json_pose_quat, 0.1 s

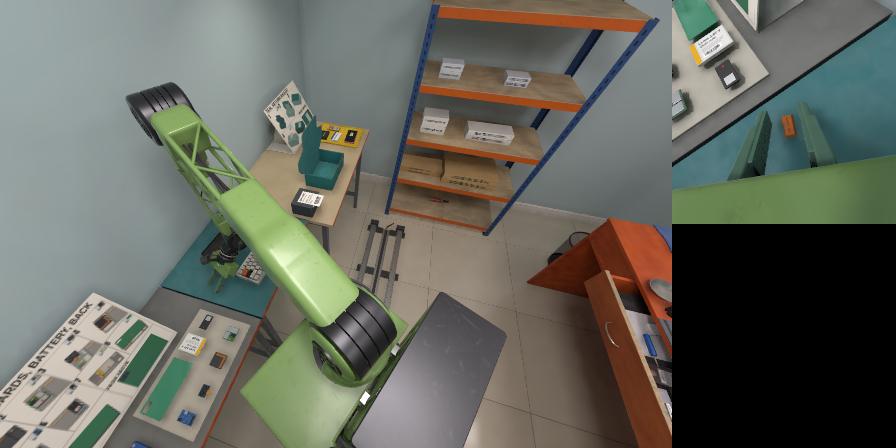R 643 119 34, -1 72 -69, 100 2 0, 35. Base. Camera -12 137 992, 40 -48 -78, -77 -64 0
{"arm": {"position": [0.643, 0.119, 0.034], "rotation": [0.278, -0.646, -0.656, -0.274], "gripper": 0.035}, "base": [0.000, 0.000, 0.000]}

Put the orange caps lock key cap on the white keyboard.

{"arm": {"position": [0.644, 0.120, 0.021], "rotation": [0.278, -0.647, -0.655, -0.274], "gripper": 0.025}}
